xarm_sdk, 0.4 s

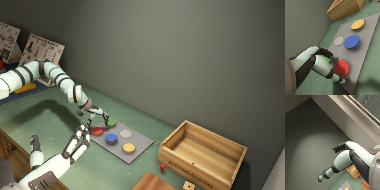R 438 -257 407, 9 98 15, 96 -12 25, 81, tips 13 -10 103, 18 89 104, 3 90 105. L 561 240 61, 0 0 -100, -98 -21 0, 78, tips 13 6 104, 18 -84 105, 3 -85 105. Base. Camera 481 -625 693, 29 84 -46, 96 -27 10
right.set_servo_cartesian([438.3, -257.3, 407.3, 59.1, -72.9, -155.3])
right.set_gripper_position(850)
right.move_thumb(12.6, -10.3, 103.3)
right.move_index(17.8, 89.0, 104.3)
right.move_middle(3.4, 89.6, 105.3)
left.set_servo_cartesian([560.5, 239.7, 61.2, 179.8, 0.2, -77.8])
left.set_gripper_position(821)
left.move_thumb(13.1, 6.0, 104.4)
left.move_index(17.8, -84.1, 105.4)
left.move_middle(3.5, -84.7, 105.0)
base.move(0.0, 0.0, 0.0)

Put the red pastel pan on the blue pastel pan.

right.set_servo_cartesian([438.6, -257.2, 407.1, 59.0, -72.9, -155.2])
left.set_servo_cartesian([559.6, 239.0, 31.6, 179.8, 0.2, -77.8])
left.set_gripper_position(776)
left.move_thumb(13.1, 4.0, 104.4)
left.move_index(17.8, -82.1, 105.4)
left.move_middle(3.5, -82.4, 105.0)
